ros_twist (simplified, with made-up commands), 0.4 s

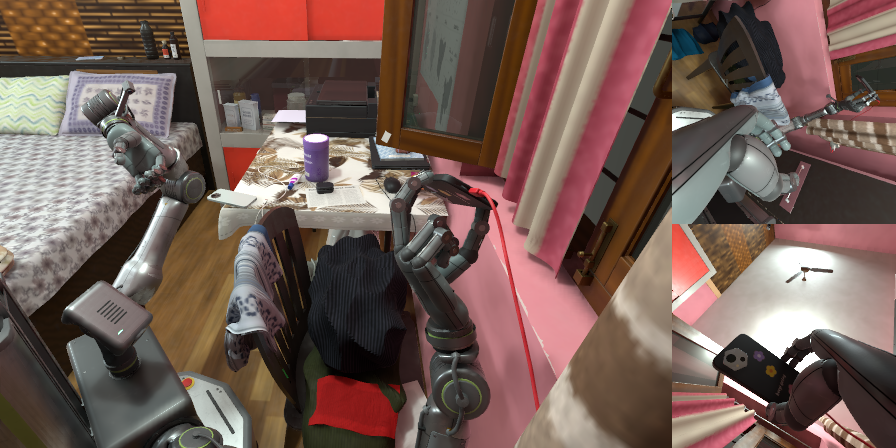R 477 -518 1156, 61 2 79, -54 74 41, 72, tips 19 18 148, 28 108 149, 7 108 149, -12 51 67, -26 50 61. L 217 62 1080, -46 -88 3, -60 34 72, 38, tips 18 -28 148, 25 -84 149, 4 -83 149, -15 -84 145, -33 -86 130. Camera 72 -736 1400, 55 63 -55, 75 -66 0

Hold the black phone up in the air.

right_twist: {linear: {x: -0.140, y: 0.087, z: -0.019}, angular: {x: -0.30, y: -0.60, z: 0.21}}
right_gripper: {position: 0.057}
right_thumb: {thumb_x: 0.000, thumb_y: 0.000, thumb_z: 0.000}
right_index: {index_x: 0.000, index_y: 0.000, index_z: 0.000}
right_middle: {middle_x: 0.000, middle_y: 0.000, middle_z: 0.000}
right_ring: {ring_x: 0.000, ring_y: 0.000, ring_z: 0.000}
right_little: {little_x: 0.000, little_y: 0.000, little_z: 0.000}
left_twist: {linear: {x: 0.028, y: -0.233, z: -0.031}, angular: {x: -0.03, y: -0.04, z: -0.10}}
left_gripper: {position: 0.038}
left_thumb: {thumb_x: 0.000, thumb_y: 0.000, thumb_z: 0.000}
left_index: {index_x: 0.000, index_y: 0.000, index_z: 0.000}
left_middle: {middle_x: 0.000, middle_y: 0.000, middle_z: 0.000}
left_ring: {ring_x: 0.000, ring_y: 0.000, ring_z: 0.000}
left_little: {little_x: 0.000, little_y: 0.000, little_z: 0.000}
